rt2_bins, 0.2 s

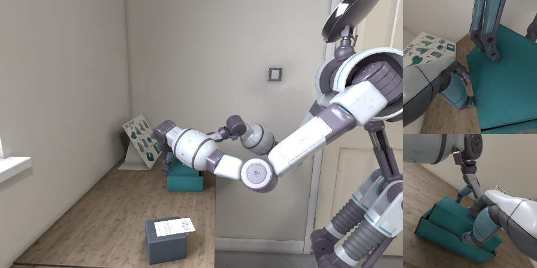R 710 -36 893, 34 6 -94, 92 17 34, 54, tips 21 21 153, 30 94 155, 5 96 155. L 850 12 844, 10 1 -100, -31 95 -2, 44, tips 21 -26 153, 30 -90 154, 6 -90 155. Base. Camera 424 1212 1333, 20 -95 -24, -98 -21 1

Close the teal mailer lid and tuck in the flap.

0 126 129 127 125 144 128 179 129 132 127 128 125 127 128 128 128 128 128 128 128 128 128 160 128 128 128 128 128 128 128 128 128 128 128 128
